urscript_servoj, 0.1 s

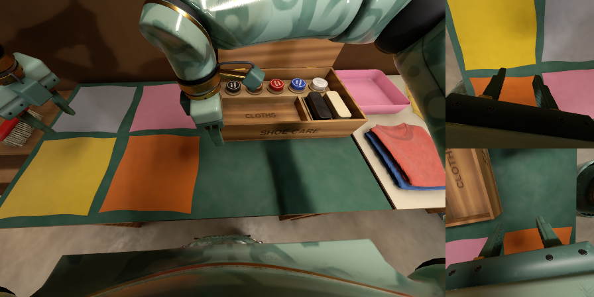R joints 119 8 -92 105 -118 120 -36, 421 -1 914, 1 -18 -98, -100 -4 0, 57. L joints 146 71 -120 122 -124 117 -100, 454 370 932, 5 17 -98, 95 -31 0, 50. Torso joints 183. Base. Head -3 60. Camera 206 -3 1197, 50 -2 -87, -5 -100 0
servoj([2.0773, 0.1326, -1.5987, 1.8310, -2.0508, 2.0885, -0.6327]) # right
rq_move(122) # right
servoj([2.5438, 1.2309, -2.0992, 2.1216, -2.1600, 2.0414, -1.7476]) # left
rq_move(140) # left
set_torso([0.183])
set_base([0.000, 0.000, 0.0000])
set_head([-0.0464, 1.0486])

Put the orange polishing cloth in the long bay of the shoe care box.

servoj([2.0023, 0.1161, -1.5636, 1.8448, -2.0790, 2.0266, -0.5336]) # right
rq_move(128) # right
servoj([2.4650, 1.2742, -2.0615, 2.1673, -2.0945, 1.9670, -1.6052]) # left
set_base([0.000, 0.000, -0.0005])
set_head([-0.0464, 1.0475])
